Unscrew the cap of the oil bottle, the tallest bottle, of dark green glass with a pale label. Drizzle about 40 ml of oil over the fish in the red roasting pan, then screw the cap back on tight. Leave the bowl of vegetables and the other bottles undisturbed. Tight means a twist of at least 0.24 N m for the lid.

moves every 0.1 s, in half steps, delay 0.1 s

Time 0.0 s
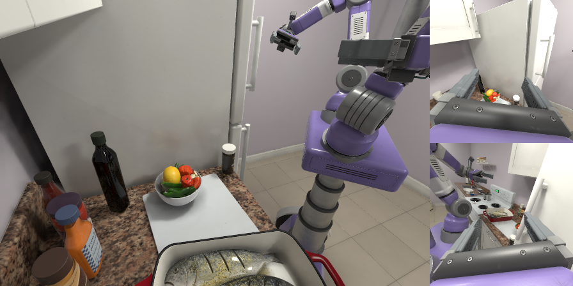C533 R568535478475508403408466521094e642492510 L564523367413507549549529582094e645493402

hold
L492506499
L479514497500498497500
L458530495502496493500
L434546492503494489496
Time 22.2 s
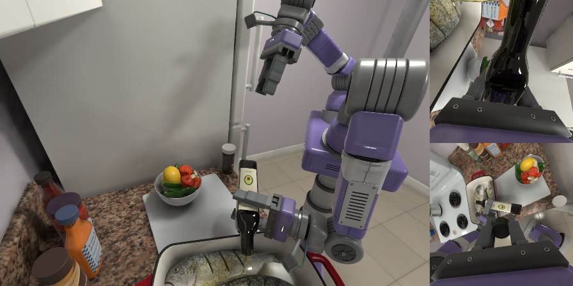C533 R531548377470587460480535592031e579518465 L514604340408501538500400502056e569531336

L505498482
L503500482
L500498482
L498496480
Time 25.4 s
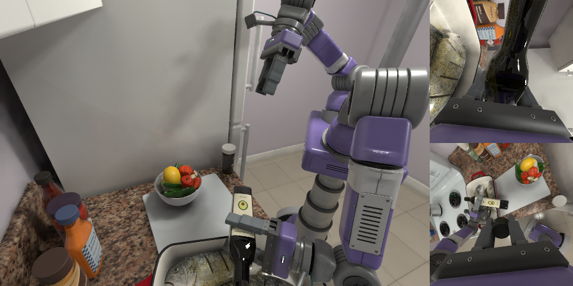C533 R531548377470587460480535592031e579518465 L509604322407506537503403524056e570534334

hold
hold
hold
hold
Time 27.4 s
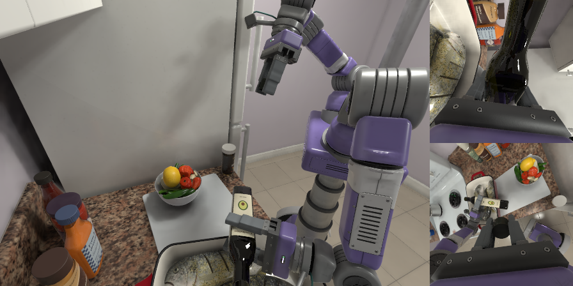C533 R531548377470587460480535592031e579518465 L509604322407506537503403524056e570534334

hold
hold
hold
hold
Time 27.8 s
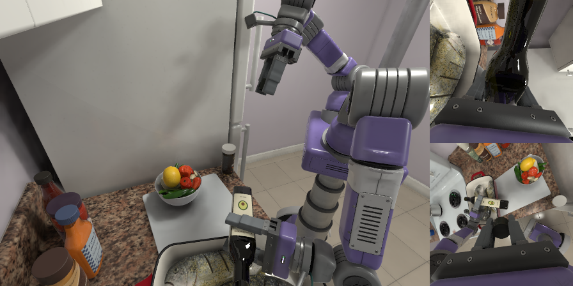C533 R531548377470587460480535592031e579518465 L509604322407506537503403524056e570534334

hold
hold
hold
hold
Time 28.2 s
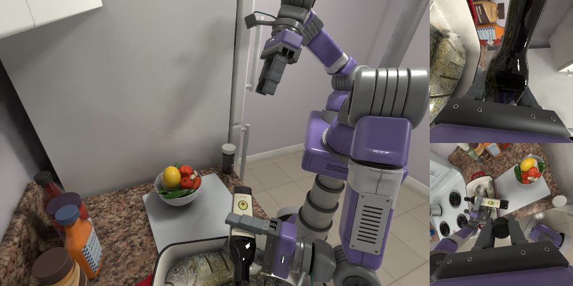C533 R531548377470587460480535592031e579518465 L509604322407506537503403524056e570534334

hold
hold
hold
hold
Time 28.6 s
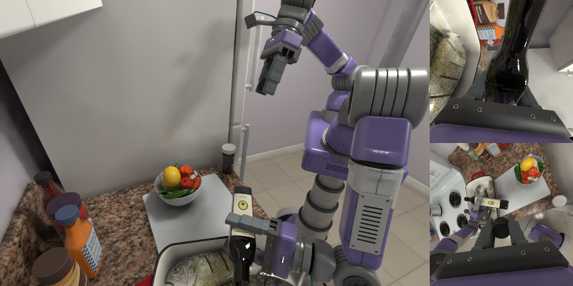C533 R531548377470587460480535592031e579518465 L509604322407506537503403524056e570534334

hold
hold
hold
L500490503497502500500
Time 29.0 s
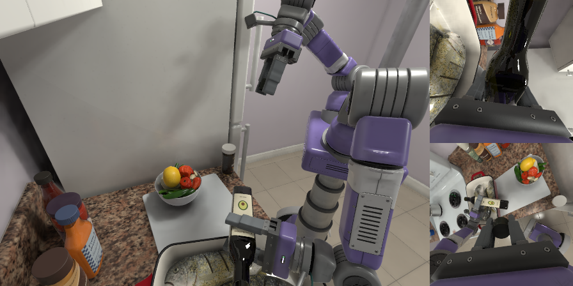C533 R531548377470587460480535592031e579518465 L509604322407506537503403524056e570534334

L500482506493502501500
L499470508484502503500
L499460511474504504500
L498452513470506505500
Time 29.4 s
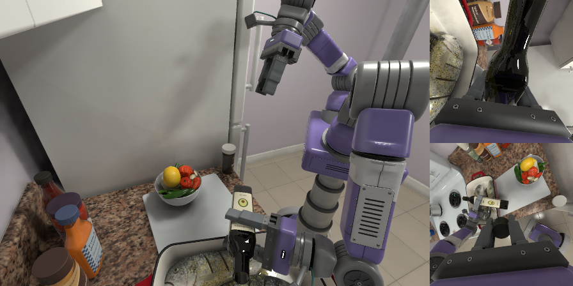C533 R531548377470587461480535592031e579518465 L509601323408508538505405532056e571530336

L498450515470506505500
L499452517470506505500
L500456518468506507500
L503462521468506507500
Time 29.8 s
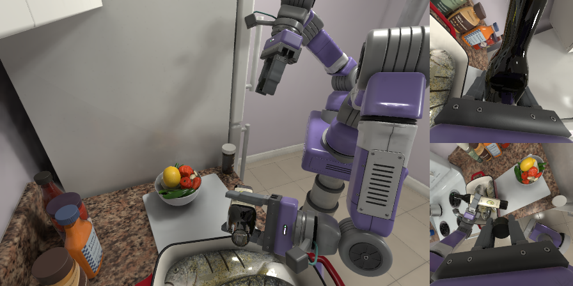C533 R531548377470587461480535592031e579518465 L508590326409514539511417555056e573519342

L506466524470508508500
L505472527470508508500
L507476532470508508500
L509478535471508510500
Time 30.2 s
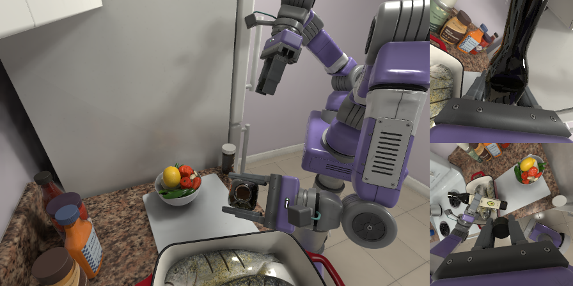C533 R531548377470587461480535592031e579518465 L509583331410518539519435573056e577511347

L512482538471510510500
L512486540470510511500
L512488540470510511500
L512488540471510510500
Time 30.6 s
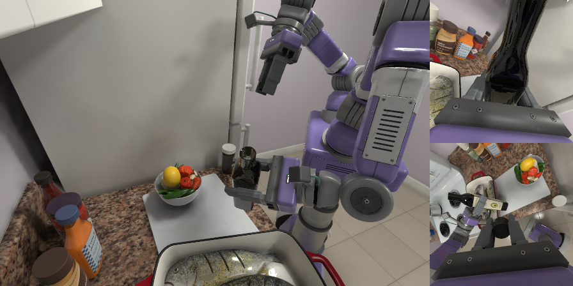C533 R531548377470587461480535592031e579518465 L511580339411521540529457585056e581505352

L512490540470510511500
L510492539470510511500
L509492537470510511500
L506492537471510512500
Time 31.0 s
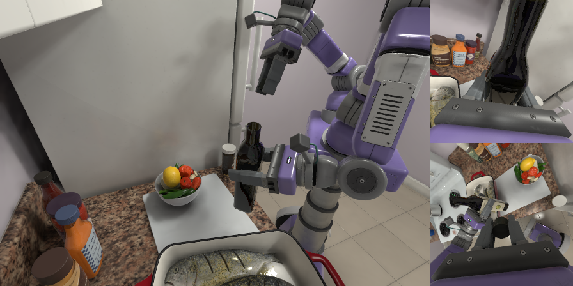C533 R531548377470587461480535592031e579518465 L514578348412523542538481591056e585500356

L506494537471510512500
L505494536469512514500
L504496534471512515500
L501498531471512515500
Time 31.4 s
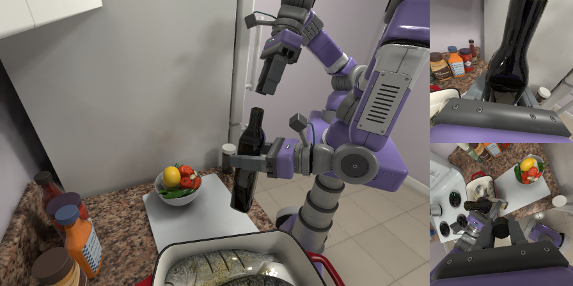C533 R531548377470587461480535592031e579518465 L515577356413524543546507589056e588497359

L498500531471512515500
L498502531471514515500
L497502530474512515500
L497502524478510514500
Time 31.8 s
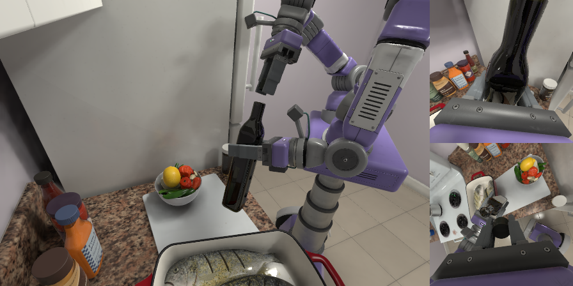C533 R531548377470587460480535592031e579518465 L515578363414523546551533579056e588497360

L499500520481510512500
R500506497 L499498514485506508500
R498512494 L499498508491504505500
R495518491
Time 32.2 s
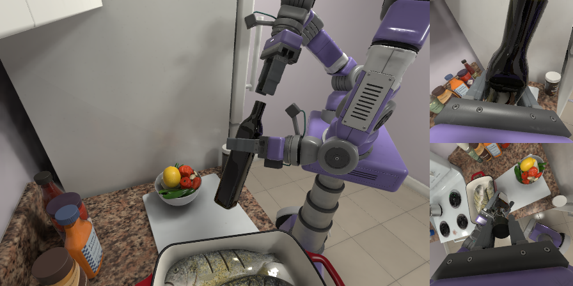C533 R531548377470587460480535592031e579518465 L514578367415523548552548570056e587497360

R492520491 L500498500499500501500
R495516494
R497510497
L503498500497500500500
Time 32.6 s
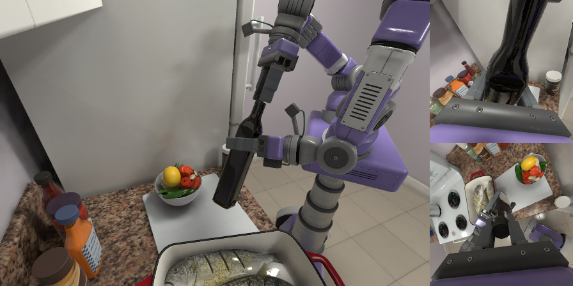C533 R530552375470587461480535592031e578520464 L514578368415522548552550569056e587497360

hold
L500498500499500501500
hold
R500500500
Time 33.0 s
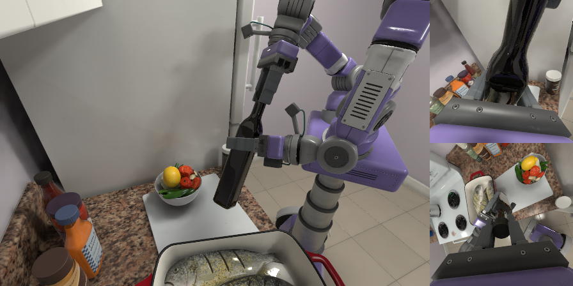C533 R530553375470587460480535592031e578520464 L514578368415523548553550569056e587497360

hold
hold
hold
R500504497
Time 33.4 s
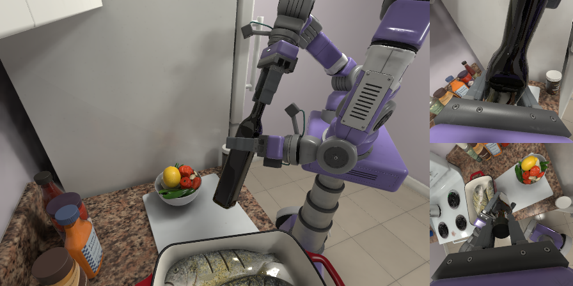C533 R529553374470587460480535592031e578520464 L514578368415523548552550569056e587497360

R499510496
R496512496
R496510496
R497506497
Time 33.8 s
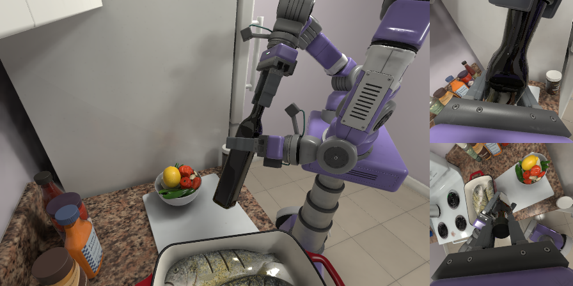C533 R529555374470587461480535592031e577521463 L514578368415523548552550569056e587497360

hold
hold
hold
hold
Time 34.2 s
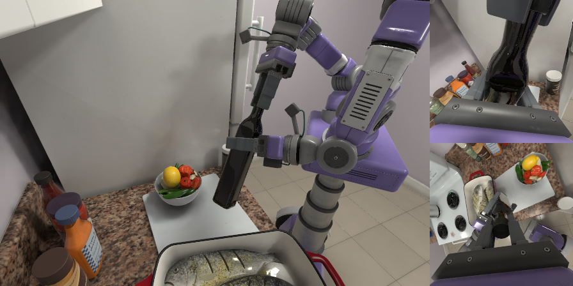C533 R529556373470587460480535592031e577522463 L514578368415523548552550569056e587497360

hold
hold
hold
hold
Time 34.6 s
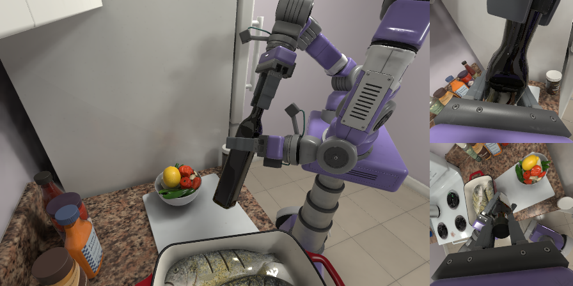C533 R529556373470587460480535592031e577522463 L514578368415523548552550569056e587497360

hold
hold
hold
hold
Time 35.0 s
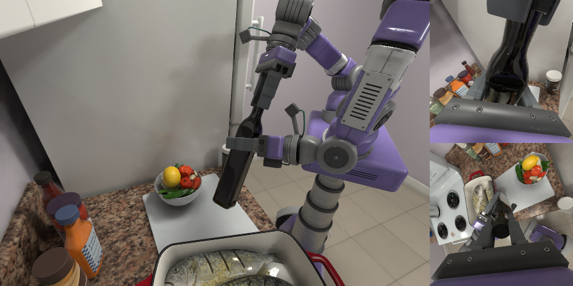C533 R529556373470587460480535592031e577521463 L514578368415523548553550569056e587497360

hold
hold
hold
hold
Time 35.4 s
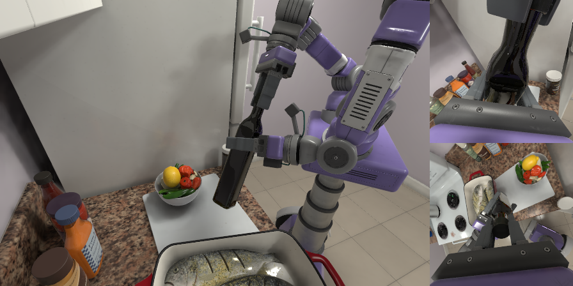C533 R529556373470587460480535592031e577521463 L514578368415523548552550569056e587497360

hold
hold
hold
hold
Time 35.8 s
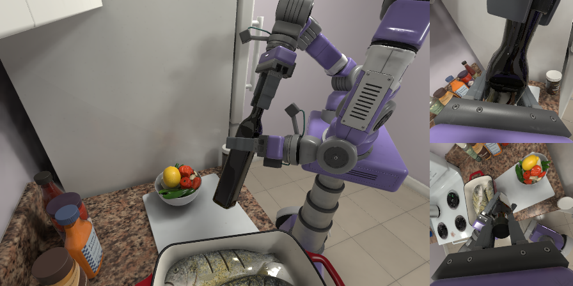C533 R529556373470587460480535592031e577521463 L514578368415523548553550569056e587497360

hold
hold
hold
hold
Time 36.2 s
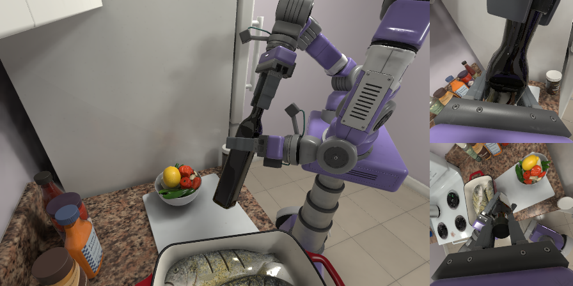C533 R529556373470587460480535592031e577521463 L514578368415523548552550569056e587497360

hold
hold
hold
hold
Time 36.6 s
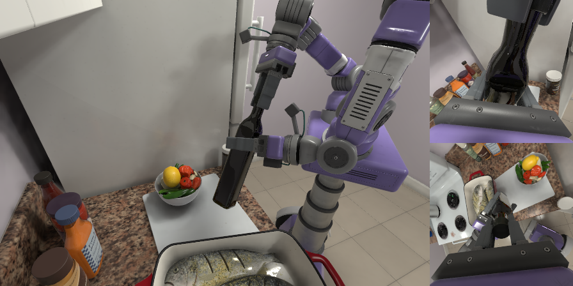C533 R529556373470587460480535592031e577521463 L514578368415523548553550569056e587497360

hold
hold
hold
hold
